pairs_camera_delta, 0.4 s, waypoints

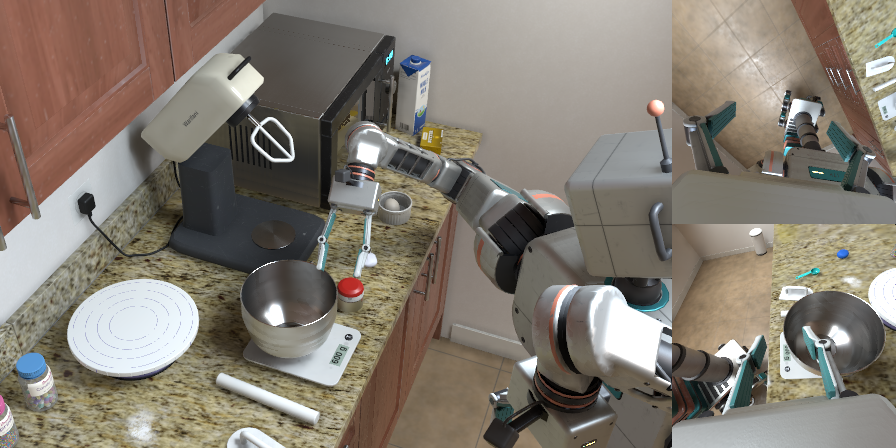R 8 85 1659, -21 96 -17, -97 -18 19, 64. L 225 301 927, -2 77 64, -39 -59 70, 144. Camera 2262, 2 -77 -64

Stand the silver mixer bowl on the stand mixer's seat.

R: position x=-4 y=+24 z=+2 rotation rx=+0.2 ry=+0.1 rz=+0.0 grip=-6 | L: position x=+0 y=+0 z=+0
